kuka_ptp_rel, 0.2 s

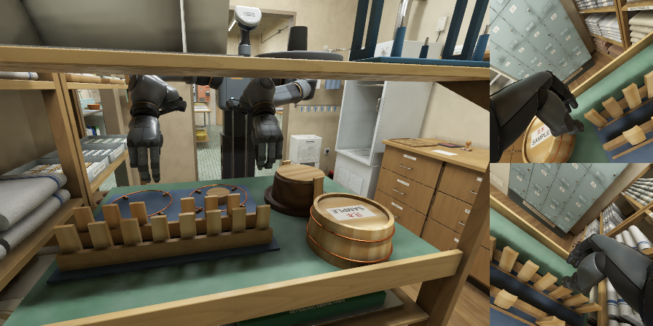R joints 64 71 -75 83 66 -41 40, 716 -373 1034, 4 -1 -100, 100 -1 4, 28, tips 16 24 123, 26 69 124, 6 70 125, -13 40 66. L joints 78 11 -74 57 42 -65 70, 717 -102 1034, 4 0 -100, -100 2 -4, 23, tips 15 -8 123, 24 -48 120, 6 -47 117, -13 -40 67. Torso joints 745. Base. Camera 1245 -277 1227, -92 22 -32, 23 97 1

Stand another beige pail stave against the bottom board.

R: PTP_REL {A1 -0.07, A2 0.07, A3 -0.43, A4 0.16, A5 -0.33, A6 0.45, A7 0.44}
R: GRIP(28.6)
L: PTP_REL {A1 -0.11, A2 -0.02, A3 -0.47, A4 -0.02, A5 -0.04, A6 0.35, A7 0.36}
L: GRIP(22.5)
SET_torso({t1 -18.7})
